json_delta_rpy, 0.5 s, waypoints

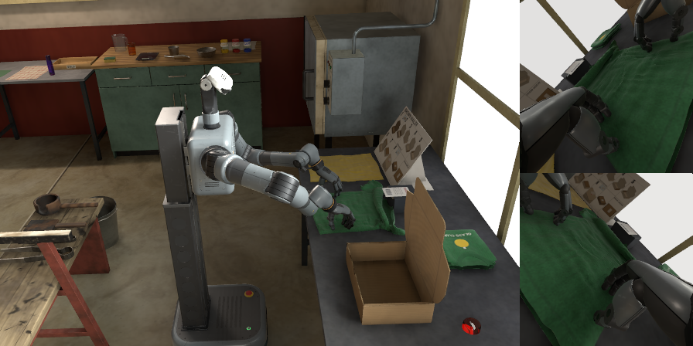R 557 -100 19, 2 3 -100, 91 41 3, 40, tips 17 19 124, 26 74 124, 6 75 124, -15 75 121. L 551 150 19, 3 -2 -100, -90 43 -3, 40, tips 17 -19 124, 26 -75 125, 6 -75 124, -15 -75 121. Base. Camera 246 -1768 1210, -1 88 -48, 100 -2 -4

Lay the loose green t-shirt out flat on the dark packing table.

{"right": {"position": {"x": -18.3, "y": 0.3, "z": -3.0}, "rotation": {"roll": 0.0, "pitch": 0.0, "yaw": 0.5}, "grip": 0.42, "thumb": {"thumb_x": -0.1, "thumb_y": -0.2, "thumb_z": -0.8}, "index": {"index_x": 0.1, "index_y": -0.1, "index_z": 0.0}, "middle": {"middle_x": 0.0, "middle_y": 0.8, "middle_z": -0.2}, "ring": {"ring_x": 0.4, "ring_y": 0.1, "ring_z": 0.0}}, "left": {"position": {"x": -14.6, "y": -0.1, "z": -3.1}, "thumb": {"thumb_x": 0.0, "thumb_y": 0.6, "thumb_z": 0.0}, "index": {"index_x": -0.4, "index_y": 0.0, "index_z": 0.0}, "middle": {"middle_x": 0.0, "middle_y": -0.3, "middle_z": -0.5}, "ring": {"ring_x": 0.5, "ring_y": -0.1, "ring_z": 0.0}}, "base": {"forward": -0.2, "left": 0.0, "turn_left": 0.0}}
